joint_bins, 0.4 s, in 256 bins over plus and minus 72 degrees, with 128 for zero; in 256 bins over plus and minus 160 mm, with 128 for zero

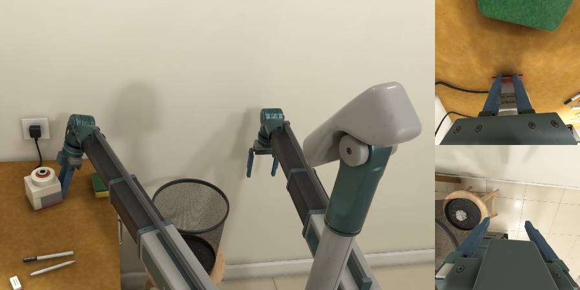R joints 0 153 189 0 -90 0, 793 -169 761, 0 0 -100, 0 -100 0, 80. L joints 20 177 197 -20 -91 93, 745 514 775, -14 31 -94, -92 -40 0, 23. Torso joints 511. Camera -563 353 1917, 78 -20 -59, -18 -98 10

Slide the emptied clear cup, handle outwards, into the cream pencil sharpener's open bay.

128 128 128 128 128 128 255 128 128 128 128 128 128 141 128
